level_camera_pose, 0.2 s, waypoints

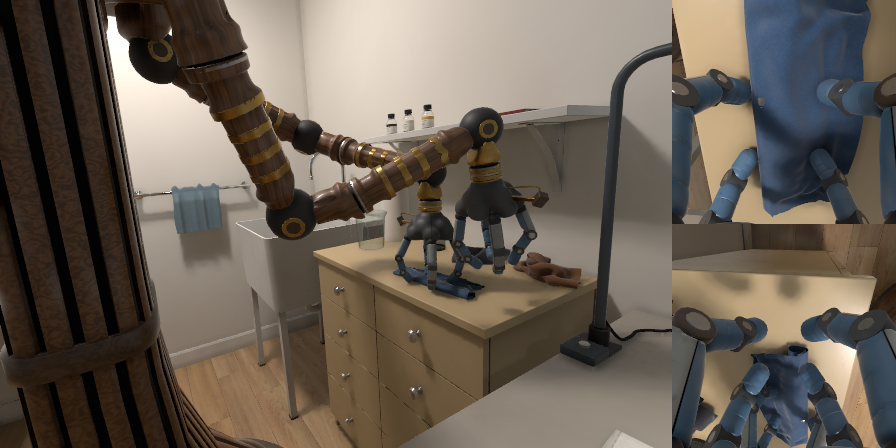R 332 235 715, 15 99 8, -96 12 27, 50, tips 0 -35 179, 35 0 179, 0 35 179, -35 0 179. L 234 327 883, -3 100 -2, 19 3 98, 88, tips 0 54 179, 54 0 179, 0 -54 179, -54 0 179. Base. Camera 494, -1 18 98, 100 7 0
R583559429515599508404512527050t500500500i500500500m500500500r500500500 L559582471497600498519503598088t500500500i500500500m500500500r500500500 B500500500

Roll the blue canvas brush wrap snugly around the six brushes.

L559581470498600499519501598088i501500500m500499500r497500501
